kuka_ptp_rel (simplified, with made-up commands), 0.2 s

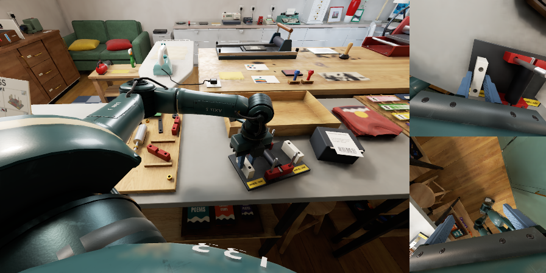R joints 128 83 -103 122 -72 109 -80, 319 -362 1093, -2 0 -100, -85 -53 1, 110. L joints 73 45 -82 104 -103 89 118, 451 192 886, 1 1 -100, 87 -50 0, 27. Torso joints 392. Base. Head 41 42. Camera 92 55 1327, 56 49 -67, 66 -75 0

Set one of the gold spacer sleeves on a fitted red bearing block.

L: PTP_REL {A1 0.35, A2 0.08, A3 0.23, A4 0.20, A5 0.34, A6 0.42, A7 0.08}
L: GRIP(34.1)
